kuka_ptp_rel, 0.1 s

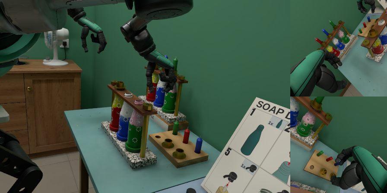R joints 113 49 -115 114 59 -81 90, 511 -205 226, -3 -10 -99, 92 -39 1, 38, tips 15 20 125, 24 74 125, 7 73 125, -10 40 66, -22 39 60. L joints 119 66 -107 116 94 -54 12, 477 170 306, 2 0 -100, -77 64 -1, 39, tips 15 -20 125, 24 -74 125, 6 -74 125, -10 -41 66, -22 -39 59. Torso joints 297. Base. Camera -54 -694 435, 68 67 -31, 72 -69 9

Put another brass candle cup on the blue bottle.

R: PTP_REL {A1 -1.23, A2 -0.90, A3 -0.14, A4 -2.13, A5 0.20, A6 -1.46, A7 2.41}
R: GRIP(38.1)
